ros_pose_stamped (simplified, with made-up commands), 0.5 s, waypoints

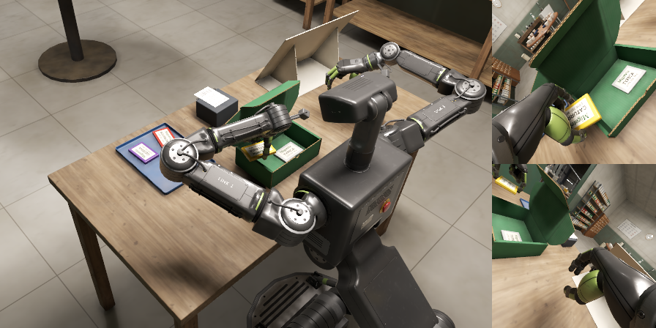R 378 -422 959, 26 20 -94, 72 61 33, 30, tips 15 24 125, 24 69 125, 6 70 125, -10 40 67, -21 39 60. L 343 14 947, 0 1 -100, -95 31 1, 38, tips 15 -11 124, 15 -82 125, 6 -45 63, -10 -42 56, -22 -41 51. Base. Camera -378 849 1921, 49 -53 -69, -70 -71 5
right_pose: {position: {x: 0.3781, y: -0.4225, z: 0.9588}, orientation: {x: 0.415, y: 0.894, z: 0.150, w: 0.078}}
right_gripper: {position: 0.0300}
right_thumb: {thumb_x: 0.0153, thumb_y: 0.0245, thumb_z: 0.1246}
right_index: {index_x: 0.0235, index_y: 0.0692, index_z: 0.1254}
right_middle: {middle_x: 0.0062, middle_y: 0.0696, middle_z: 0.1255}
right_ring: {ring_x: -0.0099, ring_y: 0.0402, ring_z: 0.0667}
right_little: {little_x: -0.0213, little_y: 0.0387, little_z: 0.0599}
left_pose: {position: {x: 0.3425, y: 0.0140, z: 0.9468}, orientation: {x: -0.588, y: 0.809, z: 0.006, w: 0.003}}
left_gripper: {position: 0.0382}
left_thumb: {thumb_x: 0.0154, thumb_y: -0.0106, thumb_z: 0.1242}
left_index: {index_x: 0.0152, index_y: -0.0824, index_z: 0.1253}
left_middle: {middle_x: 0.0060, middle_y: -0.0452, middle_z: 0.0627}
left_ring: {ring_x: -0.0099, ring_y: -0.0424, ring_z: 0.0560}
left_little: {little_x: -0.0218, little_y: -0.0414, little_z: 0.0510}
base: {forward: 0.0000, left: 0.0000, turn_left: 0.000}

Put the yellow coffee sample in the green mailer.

right_pose: {position: {x: 0.3783, y: -0.4221, z: 0.9595}, orientation: {x: 0.412, y: 0.895, z: 0.153, w: 0.076}}
right_gripper: {position: 0.0301}
right_thumb: {thumb_x: 0.0154, thumb_y: 0.0245, thumb_z: 0.1247}
right_index: {index_x: 0.0241, index_y: 0.0701, index_z: 0.1256}
right_middle: {middle_x: 0.0063, middle_y: 0.0695, middle_z: 0.1254}
right_ring: {ring_x: -0.0100, ring_y: 0.0400, ring_z: 0.0669}
right_little: {little_x: -0.0214, little_y: 0.0387, little_z: 0.0595}
left_pose: {position: {x: 0.3642, y: -0.0637, z: 0.8868}, orientation: {x: -0.706, y: 0.709, z: 0.001, w: -0.001}}
left_gripper: {position: 0.0240}
left_thumb: {thumb_x: 0.0162, thumb_y: -0.0261, thumb_z: 0.1226}
left_index: {index_x: 0.0162, index_y: -0.0674, index_z: 0.1243}
left_middle: {middle_x: 0.0060, middle_y: -0.0444, middle_z: 0.0633}
left_ring: {ring_x: -0.0101, ring_y: -0.0427, ring_z: 0.0559}
left_little: {little_x: -0.0210, little_y: -0.0406, little_z: 0.0519}
base: {forward: -0.0003, left: -0.0001, turn_left: 0.000}
